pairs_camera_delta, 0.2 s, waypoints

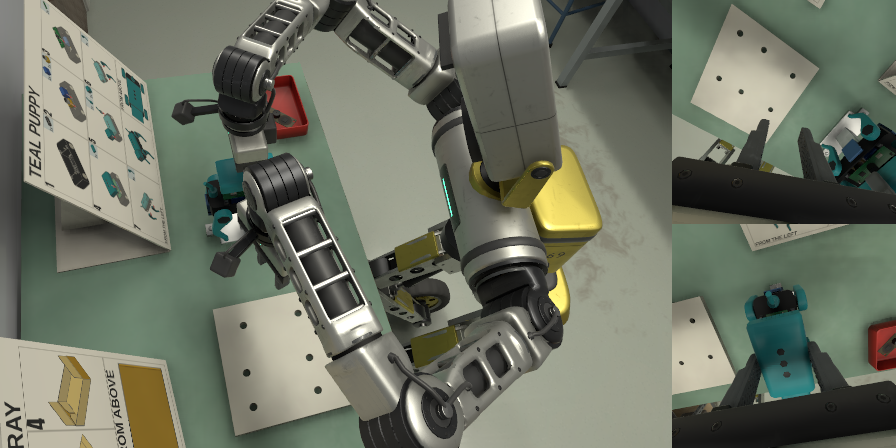R -145 -87 872, -11 51 85, -27 -84 47, 55. L -91 65 773, -12 51 85, -58 -73 36, 36. Base. Camera 888, 11 -51 -85

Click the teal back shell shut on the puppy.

R: position x=+0 y=+1 z=+2 rotation rx=+0.0 ry=+0.0 rz=-0.1 grip=-5 | L: position x=+0 y=+0 z=+0 | base forward=+0 left=+0 turn_left=+0.0
